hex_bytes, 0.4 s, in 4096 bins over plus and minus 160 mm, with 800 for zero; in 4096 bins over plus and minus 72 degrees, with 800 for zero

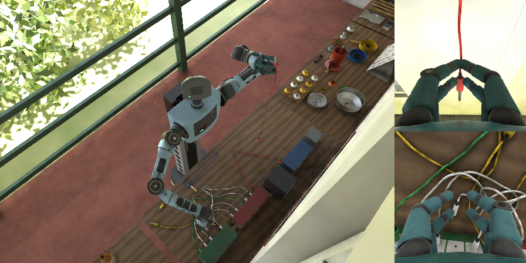R -44 1747 434, -7 100 4, 55 0 83, 22, tips 19 -19 131, 19 19 131, -19 19 131, -19 -19 131. L 327 1003 979, 71 -16 -69, 70 0 72, 0, tips 19 5 129, 19 -5 131, -19 -12 131, -19 12 131. Base. Camera 2594, -4 85 53, 100 5 0

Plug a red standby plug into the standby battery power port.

7F88037FF7FE7FB7F9CC3800800800800800800800800800800800800800800800800800800FFF800800800800800800800800800800800800800800800
